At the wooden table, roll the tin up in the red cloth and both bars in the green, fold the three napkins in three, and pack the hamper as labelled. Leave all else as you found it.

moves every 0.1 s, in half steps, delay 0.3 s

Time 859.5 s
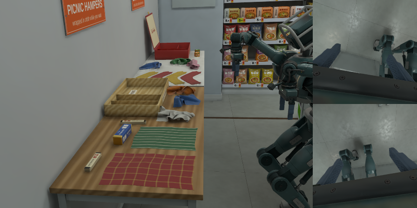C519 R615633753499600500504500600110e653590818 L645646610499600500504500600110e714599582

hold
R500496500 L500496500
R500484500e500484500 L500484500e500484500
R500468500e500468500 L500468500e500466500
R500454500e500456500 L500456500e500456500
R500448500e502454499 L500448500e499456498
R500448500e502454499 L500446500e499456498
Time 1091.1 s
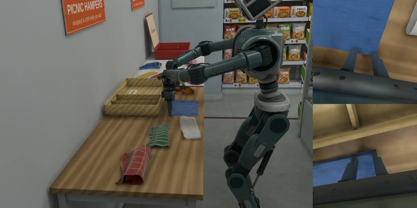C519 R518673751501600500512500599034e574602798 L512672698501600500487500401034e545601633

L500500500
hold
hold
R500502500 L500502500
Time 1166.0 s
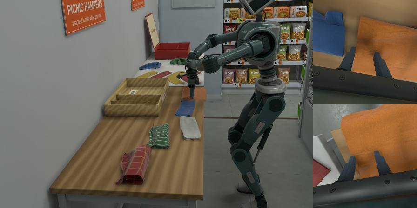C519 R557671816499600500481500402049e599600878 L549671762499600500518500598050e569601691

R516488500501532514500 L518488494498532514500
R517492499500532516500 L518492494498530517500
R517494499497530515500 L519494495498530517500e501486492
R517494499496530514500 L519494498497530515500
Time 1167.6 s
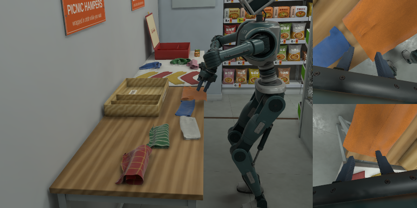C519 R571662816457590505420464451049e611606887 L564662759456590506580536549050e570595685

R520512499486524521500 L520512497487522523500
R520514499486522521500 L522514495486522521500
R520514499487522523500 L520516497485522522500
R520514499487522523500 L519516498485520522500
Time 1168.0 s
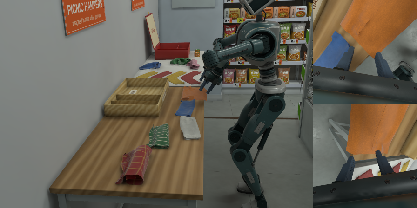C519 R575664815444583506420449470049e615613887 L568664758444583507580551530050e568596690

R522514498485520522500 L522514498485520522500
R520514499485518522500 L520514497485520522500
R518514501485518522500 L519512498486518521500
R514512499486516518500 L516510498486514518500
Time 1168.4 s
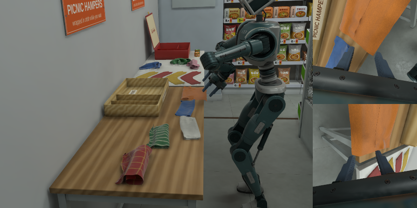C519 R579666815433574508426434488049e621620886 L572667757433573508574566512050e567600698

R512508499490510513500 L512508499488510514500
R509504498492506509500 L509506498493506511500e500510528
R506504501 L504504499497502505500
R501502502
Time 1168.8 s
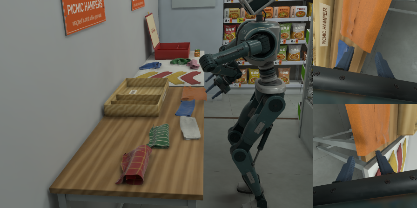C519 R583669815423563509437423505049e626625885 L576669757423563510563577495050e567605706

hold
hold
R497506500500500503500 L497506500500500503500e503508498
R494514499501500507500 L496514501501500504500e508520491
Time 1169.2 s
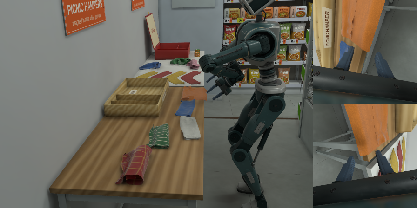C519 R584670815422562509438422508049e627626885 L577670757422561510561579493050e567605708

R493522501502500509500 L491522502502500509500e513532487
R488526501502500509500 L488526501501500512500e518542484
R484526502503500513500 L484524502501500514500e518540484
R478522502502500516500 L480520503502502516500e518534484
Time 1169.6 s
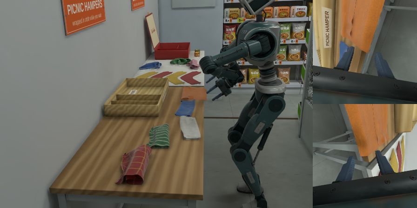C519 R583673815419558510442419507049e627627885 L575673757419558510557582494050e569609707

R477516503501500517500 L475514504502502516500e514526486
R477510503501500514500 L477508503503500513500e510518490
R481506502501500512500 L482504504501500512500e508514491
R486502501501500507500 L487502503502500509500e508512491
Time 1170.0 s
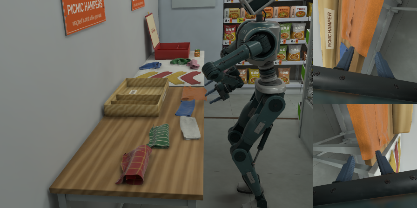C519 R579677816414550510451413506049e628629883 L572677757414549511549587494050e572616703

R493502501501500504500
L497500500
hold
hold
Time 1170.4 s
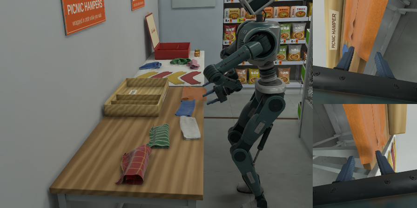C519 R576678816411544511456410505049e627630882 L569677758411544511543590495050e574619702

R500498500500500500460 L500498500500500500460e503504495
R500496500500500500460 L500496500500500500460e507508489
R498492501500500500460 L500496500500500500460e508510488
R498492501498500501464 L500494500500500503465e508510488
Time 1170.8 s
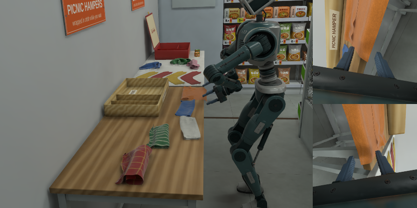C519 R576677816411544511456410505041e627630882 L569677758411544511543590495040e574619701

R500492500 L500492500e508508488
R502492499501500502500 L500492500e507508487
R502492499 L501494502e507508487
R502496499500500500500 L503498500500500500500e508510488
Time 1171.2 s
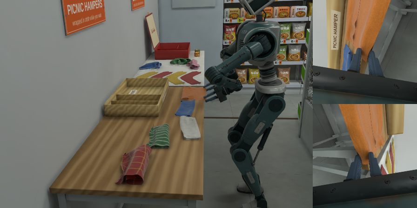C519 R576676816411543510457410506005e627629883 L569676758410543511543590495004e575621699

R500496500 L500498500e508508488
R498496501 L500496500e508508488
hold
R500500500
